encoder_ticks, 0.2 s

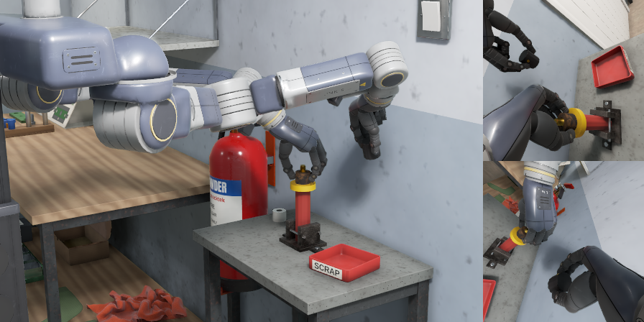R joints -23 85 72 57 -28 -95 -99, 676 -126 248, 30 4 -95, 32 94 14, 27, tips 16 24 124, 23 65 125, 6 66 125, -10 43 56, -22 42 51. L joints 21 83 -89 79 61 -53 4, 610 11 165, 28 19 -94, -58 82 0, 29, tips 15 -23 125, 21 -67 125, 4 -67 126, -12 -66 122, -28 -68 109. Torso joints 560. Base. Camera -450 -1202 620, 57 78 -25, 80 -60 -2
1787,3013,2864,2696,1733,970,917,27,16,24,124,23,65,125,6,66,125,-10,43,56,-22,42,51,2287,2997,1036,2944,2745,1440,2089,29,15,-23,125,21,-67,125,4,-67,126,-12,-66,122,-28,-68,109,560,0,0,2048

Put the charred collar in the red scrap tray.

1786,3013,2864,2697,1733,970,918,13,17,45,118,22,55,122,6,56,120,-10,43,56,-21,42,51,2287,2997,1036,2944,2745,1440,2089,14,15,-30,123,21,-65,124,4,-66,125,-12,-63,122,-28,-64,109,560,0,0,2048
